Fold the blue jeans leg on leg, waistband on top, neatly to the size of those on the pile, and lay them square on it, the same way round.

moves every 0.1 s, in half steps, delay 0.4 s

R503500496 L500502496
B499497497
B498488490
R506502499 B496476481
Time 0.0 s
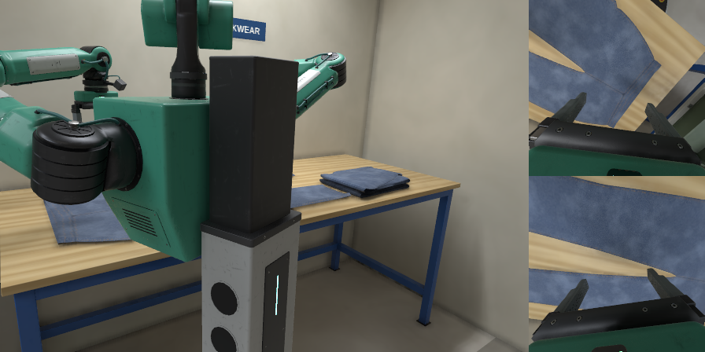C515 R463557580500600500444500417110e556490561 L380546519500600500443500418110e338505436

B493463472
B490453463
B488447457
B487442452
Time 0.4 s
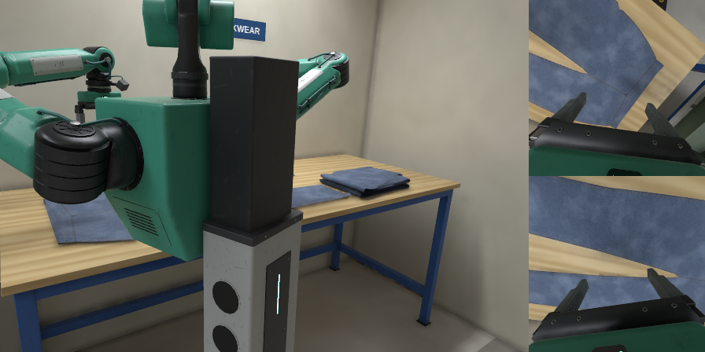C515 R467557582500600500442500419110e559490561 L383546522501600500442501419110e340505439

B486439450
L500502500 B486439450
B487441452
B488445455
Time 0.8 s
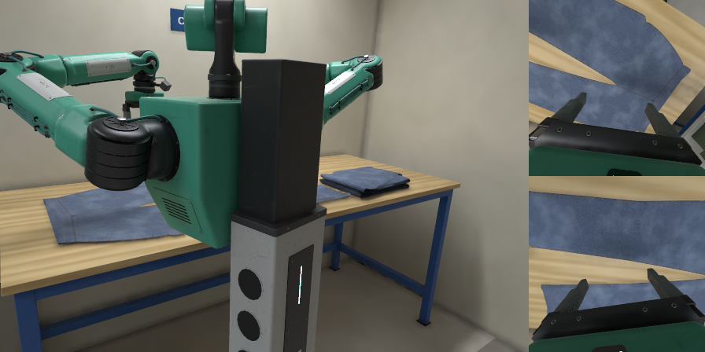C515 R501557597500600500433500426110e587490564 L411546547500600500433500426110e355505467

B489452461
B492462468
B495473477
B497485487
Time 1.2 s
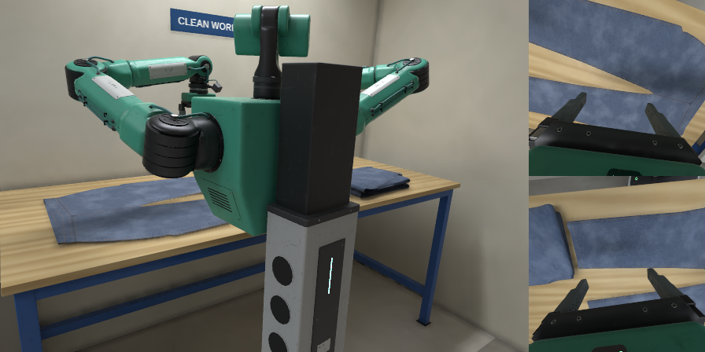C515 R545558609500600500423500437110e624490564 L448546573500600499422500437110e381505502

hold
hold
hold
hold
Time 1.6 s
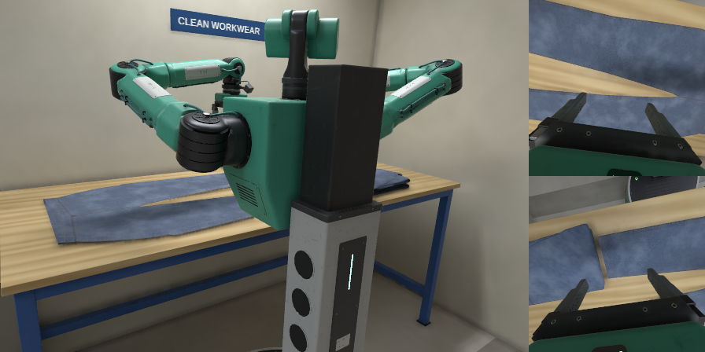C515 R571558613500600500417500444110e649490561 L471546586500600499417500444110e401505522

hold
hold
hold
hold
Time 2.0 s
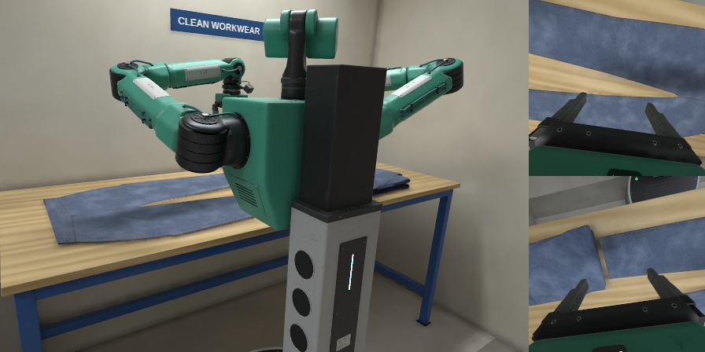C515 R571557612500600500417500444110e651490561 L471546585501600500417500444110e402505524

hold
hold
Re494520532
Re506548542
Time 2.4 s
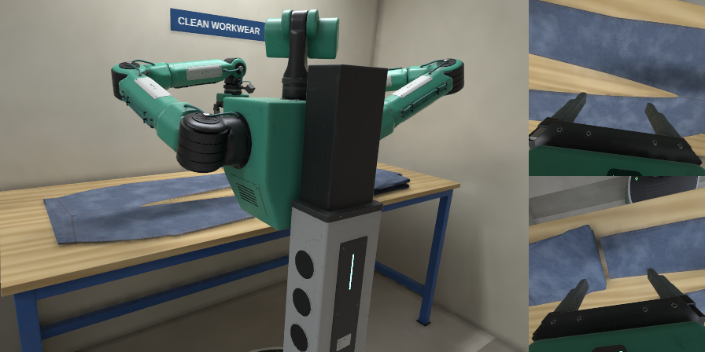C515 R571557613500600500417500444110e651490561 L472546586500600500417500444110e403505524

Re511570551
R503502496e508580554
R504502495e503584555
Re499584555
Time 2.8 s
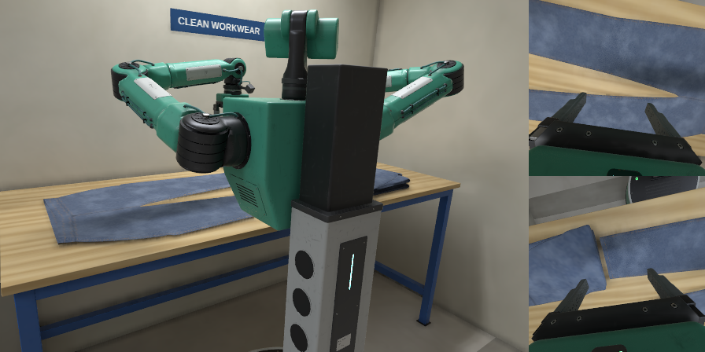C515 R571557612500600500417500444110e651492561 L472546586500600500417500444110e403505524

Re494584555
Re492584554
R502502495e487582554
Re484574551
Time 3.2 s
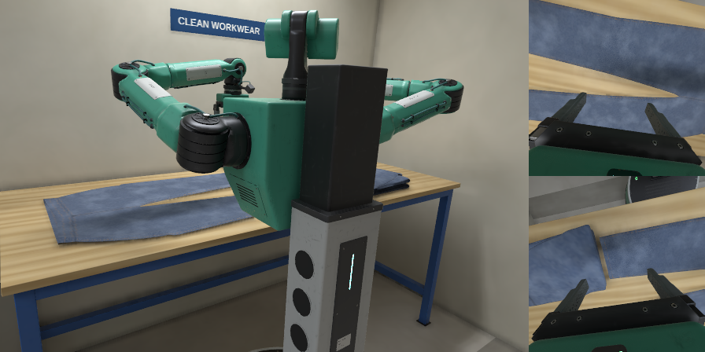C515 R571557613500600500417499444110e655506566 L472546586500600500417500444110e403505524

R500502496e483570549
R501500497e483562545
R501500497e482556543
Re480546540
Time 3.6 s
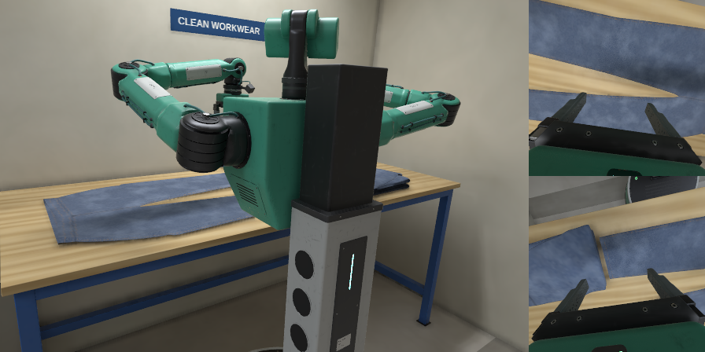C515 R571557612500600500417499444110e656518571 L472546586500600500417500444110e402505524

Re481538537
hold
Re482530534
R501500497
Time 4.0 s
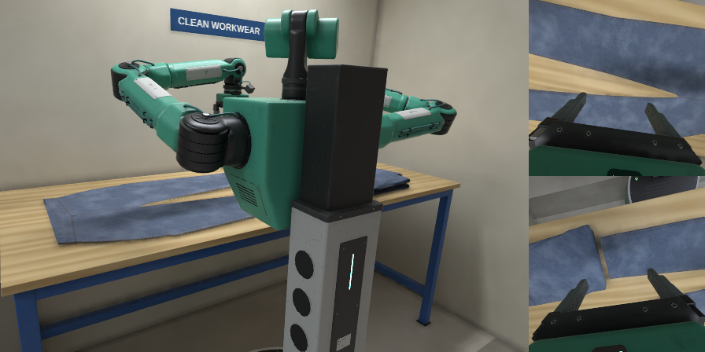C515 R571557612500600500417499444110e655526575 L472546586500600500417500444110e402505524

Re483524532
hold
Re483522529 Le502510508
hold
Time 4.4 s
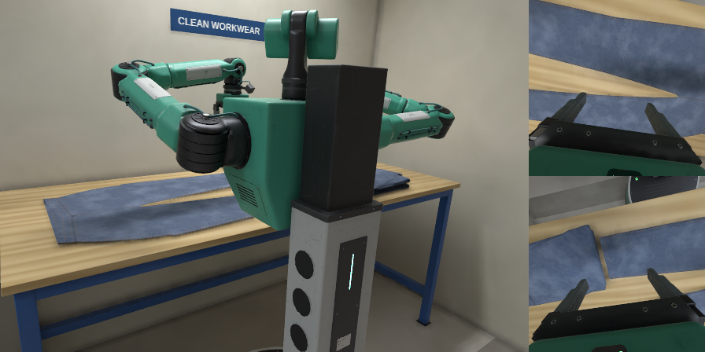C515 R571557612500600499417500444110e655529576 L472546586500600500417500444110e402505524

hold
hold
Re484514526 Le502510508
R500498496502500499500
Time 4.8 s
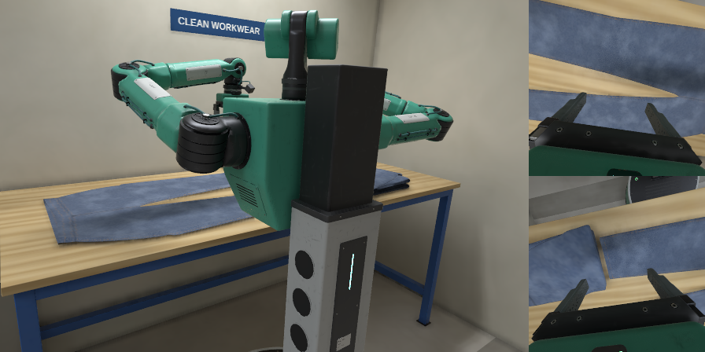C515 R571557612500600499417499444110e654532577 L472546586500600500417500444110e403505524

hold
R499500498500498500460 L495502496500500500460
R496502502500498500460 L490502494500498500460
R494500505500496500460 L484500495500496500460
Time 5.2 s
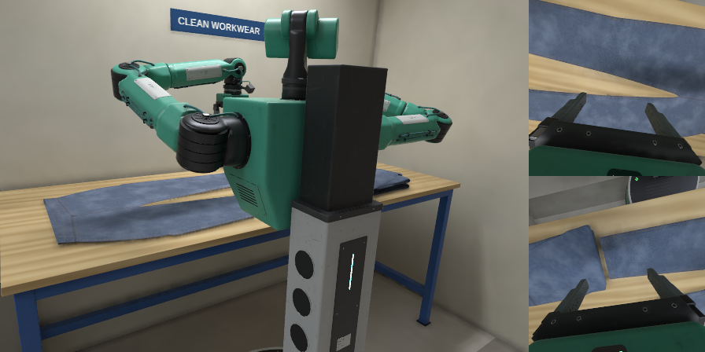C515 R571558612500600499417499444110e654533578 L472546586500600500417500444110e402505524

R490500507500494500470 L481500494500494500474
R489500510500494500500 L479502495500494500500
R490500512500494500500 L477502494500494500500
R490500512500492500500 L474502493500492500500
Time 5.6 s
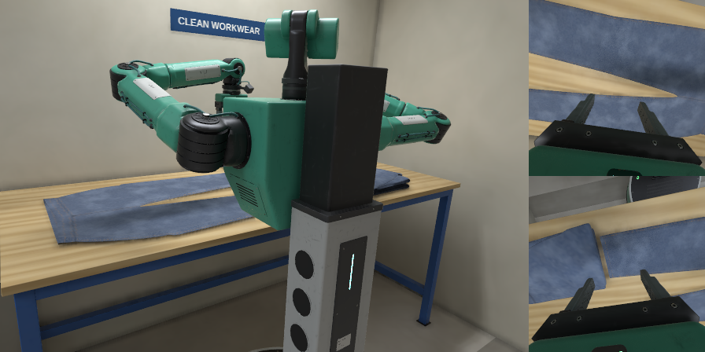C515 R571557613500600500418500443074e653534579 L470546585500600500418500443071e402505524

R487502514500492500500 L469502491500490500500
R484502517502490499500 L464502492500490500500
R482502521502488499500e471492535 L460502492502488499500e491514496
R479502524501488502500 L455504492502486499500e479510482
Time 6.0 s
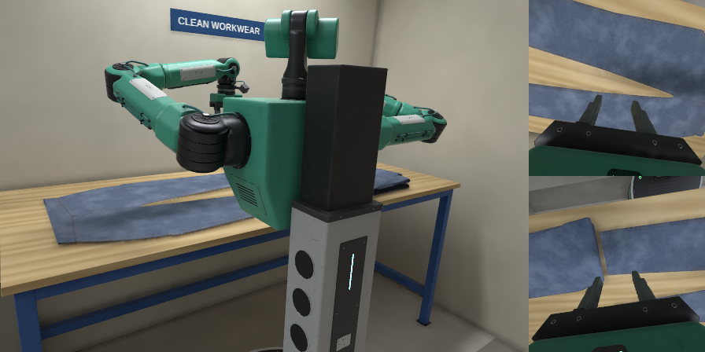C515 R569557616500600499421500439055e651534582 L465546585500600499421500439055e399506521

R477500530501484502500 L450506490500486500500
R475504531500482500500 L443506489500484500500
R472506533500482500500 L436508490500482500500
R469506536502480499500 L432510490501480502500
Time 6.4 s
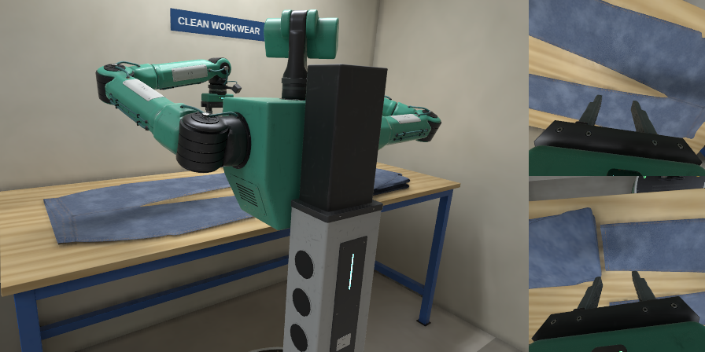C515 R565558621500600500426500433055e648534586 L457547584501600500426500433055e395507517

R467508540502478499500 L428512488501478502500
R466508543500478500500 L424514488500476500500
R463510546501476502500 L419518488500474500500
R462514549503474501500 L414520486500474500500
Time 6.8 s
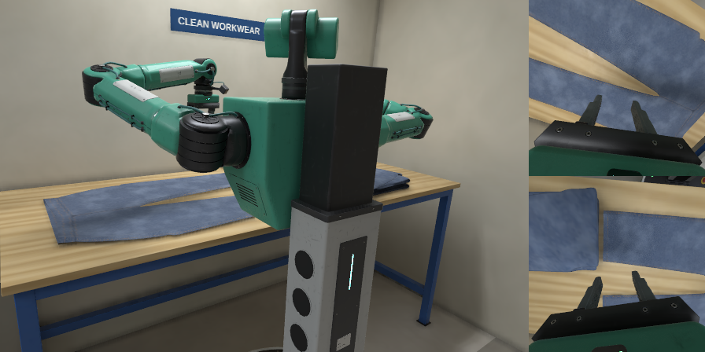C515 R560559629500600499435499424055e643532592 L444548583501600500435500424055e388508510

R460514550502472499500e441492546 L411522485500472500500e478518466
R459516551500472500500 L409526486501470502500
R456518554501470502500 L409528486501470502500
R457522556503470501500 L409530486500470500500
